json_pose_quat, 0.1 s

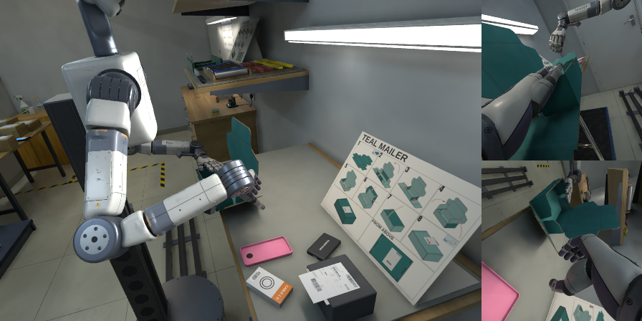R 394 -302 1055, 53 11 -84, -12 99 6, 51, tips 15 14 124, 21 80 125, 4 80 125, -12 81 122, -27 83 109. L 284 107 922, 0 -64 -77, -32 73 -60, 30, tips 57 -103 75, 27 -143 97, 4 -154 102, -18 -146 96, -40 -124 84. Base. Camera 223 -959 1540, 18 87 -45, 96 -26 -11
{"right": {"position": [0.394, -0.302, 1.055], "rotation": [0.279, -0.049, 0.958, 0.044], "gripper": 0.051, "thumb": [0.015, 0.014, 0.124], "index": [0.021, 0.080, 0.125], "middle": [0.004, 0.080, 0.125], "ring": [-0.012, 0.081, 0.122], "little": [-0.027, 0.083, 0.109]}, "left": {"position": [0.284, 0.107, 0.922], "rotation": [0.056, 0.151, -0.929, 0.333], "gripper": 0.030, "thumb": [0.057, -0.103, 0.075], "index": [0.027, -0.143, 0.097], "middle": [0.004, -0.154, 0.102], "ring": [-0.018, -0.146, 0.096], "little": [-0.040, -0.124, 0.084]}, "base": [0.000, 0.000, 0.000]}

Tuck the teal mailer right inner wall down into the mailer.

{"right": {"position": [0.403, -0.299, 1.019], "rotation": [0.369, -0.052, 0.928, 0.026], "gripper": 0.052}, "left": {"position": [0.285, 0.108, 0.912], "rotation": [0.066, 0.155, -0.929, 0.330], "gripper": 0.032, "thumb": [0.058, -0.101, 0.077], "middle": [0.004, -0.153, 0.103], "ring": [-0.019, -0.146, 0.097], "little": [-0.042, -0.119, 0.089]}}
